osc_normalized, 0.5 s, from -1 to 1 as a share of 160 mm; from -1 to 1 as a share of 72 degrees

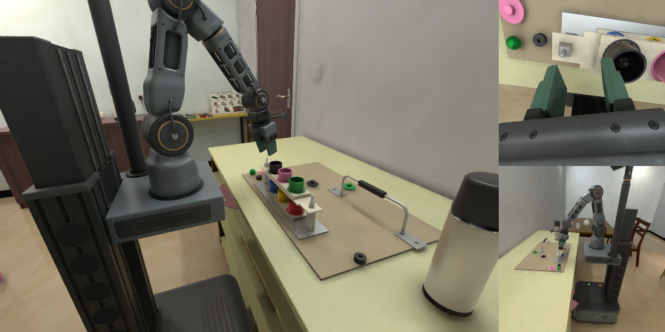R 392 101 929, 26 8 -96, 30 -95 1, 42. Base. Camera 90 -632 1181, 28 89 -37, 95 -31 -4

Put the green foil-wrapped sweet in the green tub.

[-0.069, 0.702, -0.209, -0.026, 0.175, -0.190, 0.11, 0.000, 0.000, 0.000]
